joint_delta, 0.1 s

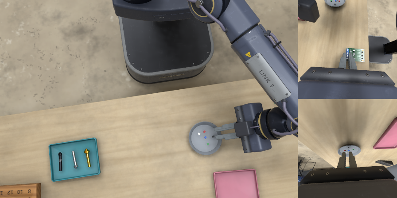R joints -43 82 -42 28 -8 102 114, 586 7 45, 0 -59 -81, 100 1 0, 9. L joints 5 36 -12 82 23 68 65, 523 220 22, 0 -56 -83, -100 1 0, 7. Torso joints 421. Camera 592 -191 777, -17 3 -99, 15 99 1

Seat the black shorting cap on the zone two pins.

R511527488476483513496501 L500500500501500498499493
